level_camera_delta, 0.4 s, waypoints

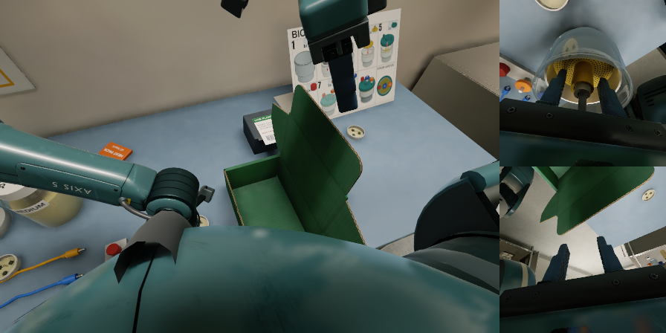R 114 168 245, 43 90 -4, 9 0 100, 44. L -133 476 111, -15 97 -20, 78 -1 -62, 50. Base. Head -18 54. Camera 1415, 0 80 59, 100 0 0

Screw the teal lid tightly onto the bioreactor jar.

R535500528517539506528 L500446501 B500500500
